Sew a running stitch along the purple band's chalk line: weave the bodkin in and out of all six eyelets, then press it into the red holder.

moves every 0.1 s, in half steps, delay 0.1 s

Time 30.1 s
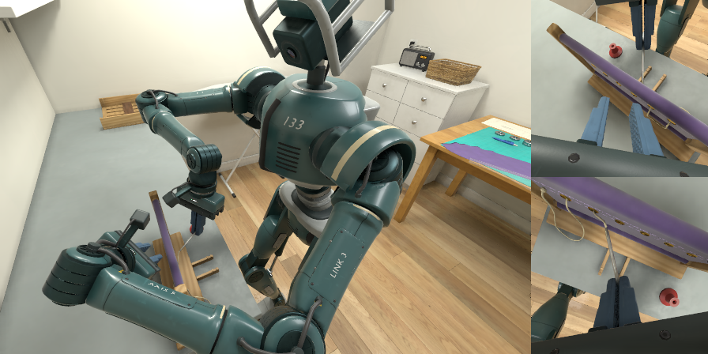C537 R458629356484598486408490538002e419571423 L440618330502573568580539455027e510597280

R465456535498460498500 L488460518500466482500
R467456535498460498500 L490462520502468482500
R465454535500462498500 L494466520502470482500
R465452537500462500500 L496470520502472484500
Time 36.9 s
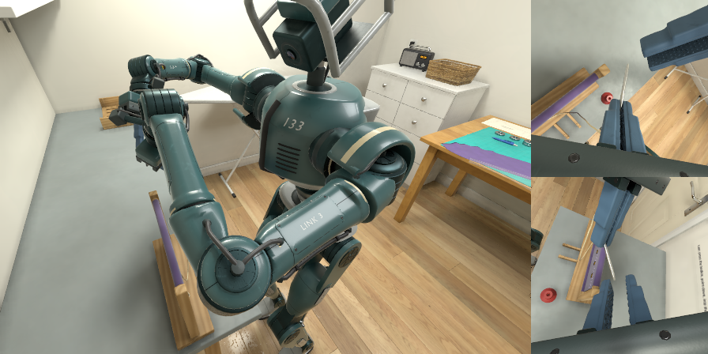C537 R426584380513571431449445434017e438562490 L439590370467586540535471589003e491572289

R497542426504466500500 L539564463488464498500
R499550414504462500500e440500405 L541566463488462498500
R498554412504462500500 L541564463488462500500
R501556414504462500500 L541564465488462500500
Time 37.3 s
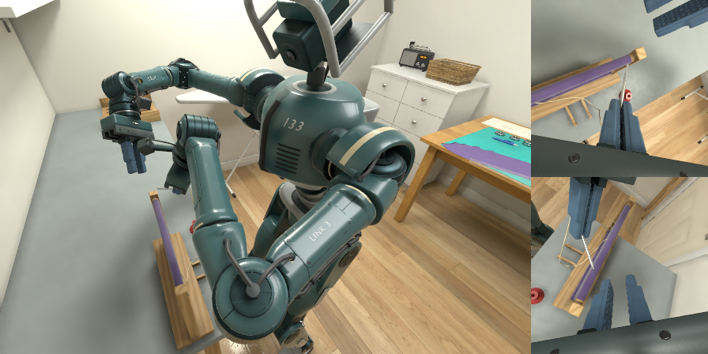C537 R425593365530573438467447422017e427562475 L447604363459588523509479597003e497576284

R505560420502460500500 L541564463488462498500
R507564434502460502500 L543564463488462498500
R511570444504460502500 L543564463488462500500
R515576454504462500500 L537566467488462500500
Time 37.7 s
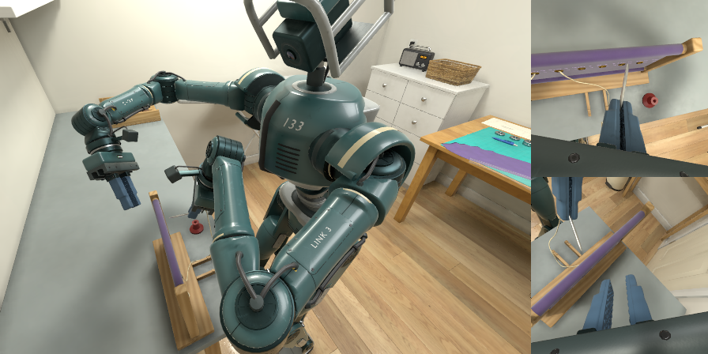C537 R426606349546574451492449414017e419567452 L456617355455589503482488598003e500580282

R517578462504462500500 L525564470488464498500
R517580466504462500500 L512566474490468498500
R517580466502462502500 L500562478492472500500
R519580468502466502500e517530418 L496550486494478500500e490508512
